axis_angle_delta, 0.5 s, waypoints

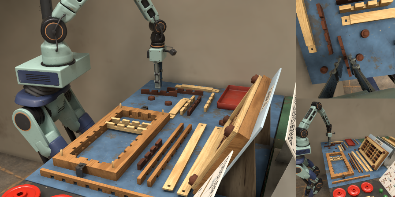R 408 261 63, 0 0 -100, 1 -100 0, 22. Base. Camera 871 -1296 658, -29 88 -38, 95 30 -3

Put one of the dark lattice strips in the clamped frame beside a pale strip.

position: -0.1 0.1 -3.6
